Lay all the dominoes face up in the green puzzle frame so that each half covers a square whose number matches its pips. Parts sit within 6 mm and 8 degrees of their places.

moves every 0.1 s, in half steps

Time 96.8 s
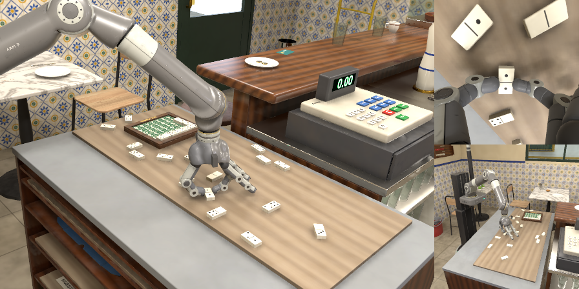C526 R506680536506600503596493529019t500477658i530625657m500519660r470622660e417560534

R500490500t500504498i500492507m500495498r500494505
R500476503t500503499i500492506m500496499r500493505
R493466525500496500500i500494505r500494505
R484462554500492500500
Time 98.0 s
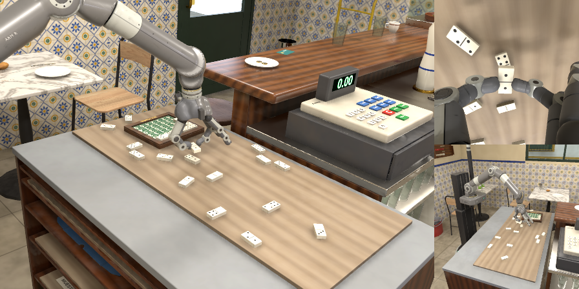C526 R492667589508599506585490552018t500477658i530611668m500518660r470607670e403555554

R469492619503482497500
R467494620503482497500
R467498623503482497500
R469498621502482496500
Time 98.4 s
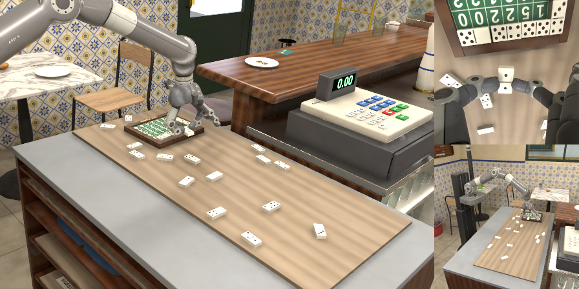C526 R486666612509599509578487562018t500477658i530613667m500518660r470607671e399561563

R467500620502484496500
R467502617503484497500
R474506595503486497500
R483510566503490497500
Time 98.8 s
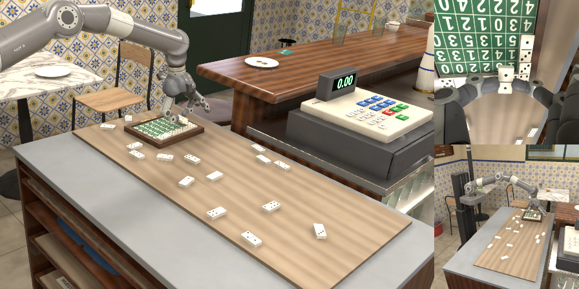C526 R479666639510599511569485571018t500477658i530613667m500518660r470607671e398573572

R492506534
R499500508
hold
R500500497
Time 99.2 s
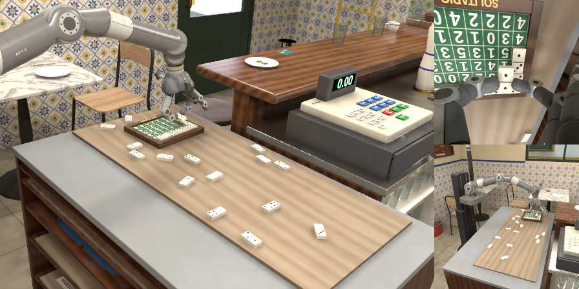C526 R477667645511599512567484573018t500477658i530613667m500518660r470607671e398576573

R499502499t500502499m500497498r500501499
R500514500501500499500i500501499m500497499
R500526500503500497500i500502498m500498499r500502498
R499530499503500497500t500501500i500503498r500503498
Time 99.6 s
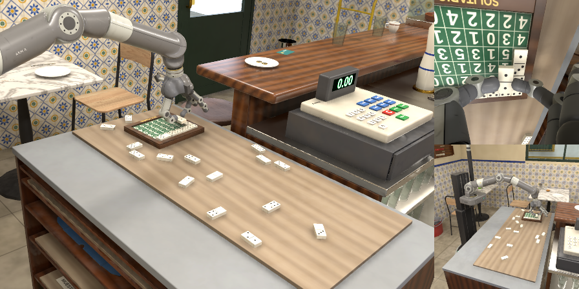C526 R477671645511598513566482573018t500477658i530612667m500518660r470607670e397575573

R500524500r500503498
R503516500i500506495r500504498
R506510500i500503497r500502499
R504506499i500499500m500499500r500499500
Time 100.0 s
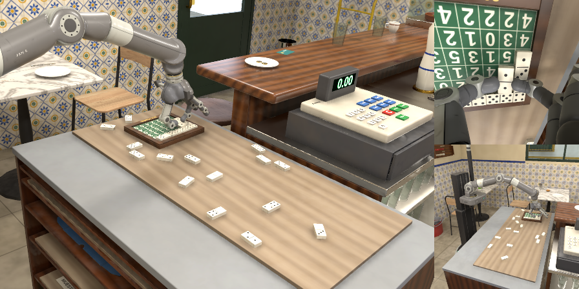C526 R477674645512598514566481573018t500477658i530614666m500518660r470611667e398577574

Rt500499500i500499501m500501500r500497502
R501500499t500498500m500503500r500498501
Rt500497500
Rt500498500i500506496m500504500r500504497
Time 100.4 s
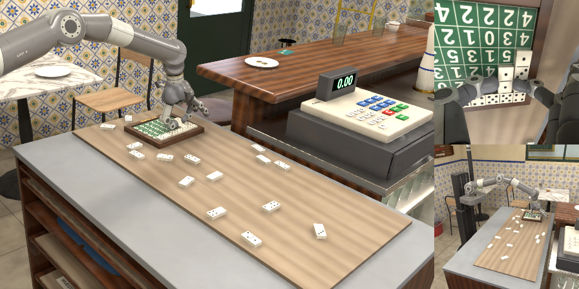C526 R478675645512598514566481573021t500475658i530611668m500520660r470609669e398577573

Ri500508494r500510493
R500496500i500510492r500512491
R500486500t500501500i500509492r500510492
R497476497500496500500t500497500i500505495m500504500r500507494
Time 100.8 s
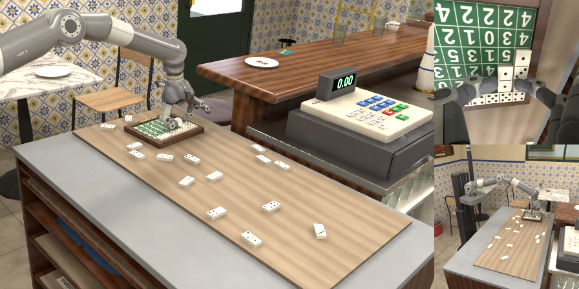C526 R478674645512598514566481573024t500475658i530620662m500522660r470620661e398577573

R483474481496478498500i500505496
R464478460492456499500i500503497
R446482439489434499500i500503497e478418469
R434486422489416499500i500505496r500501499e480412459
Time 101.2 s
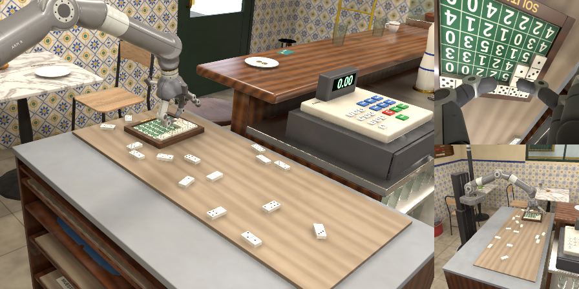C526 R471669637509599513540485591030t500472658i530618663m500526660r470624658e395563569

R424490415487406501500i500508493
R420494410489400502500
R421502407490398504500i500505496
R422506409491400505500i500501499
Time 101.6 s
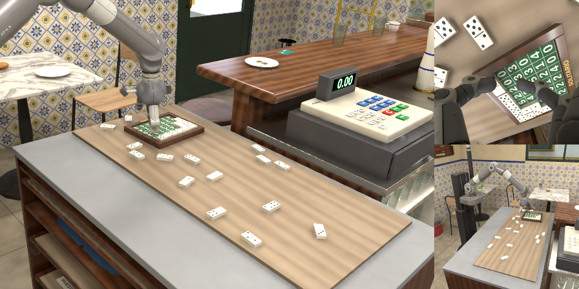C526 R455668620502600510475491596031t500472658i530625657m500526660r470624657e392545555

R434512425494416505500
R451516445497438505500
R474514467496466504500
R494506490497490503500
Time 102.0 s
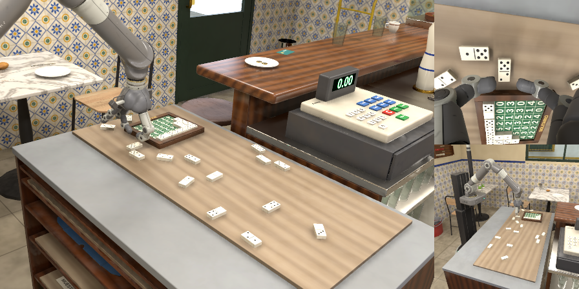C526 R442670604495600505426493566031t500472658i530625657m500526660r470625657e392539546

hold
R500500500
hold
R500514500
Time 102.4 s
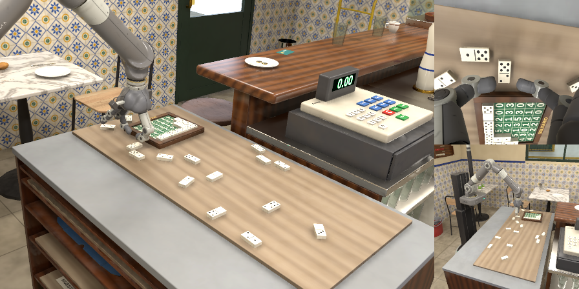C526 R442671604495600505425493566031t500472658i530625657m500526660r470625657e392539546

R503534500
R503540500
R503532500t500503500m500497500
R500520500t500511500m500489500
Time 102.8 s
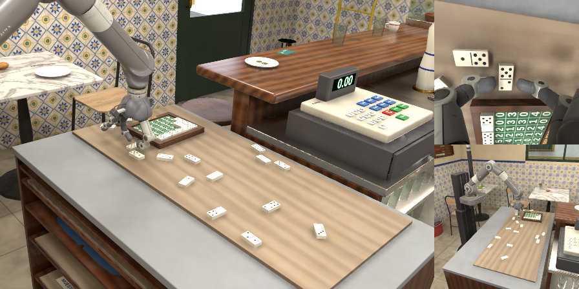C526 R442678604494600504425493566031t500472658i530625657m500526660r470625657e395543548

R499512499t500502500i500499501m500497499r500499501
R500506500i500499500m500499500r500501500
Rt500498500i500500499m500499500
Rt500500499i500499501m500496499r500499501
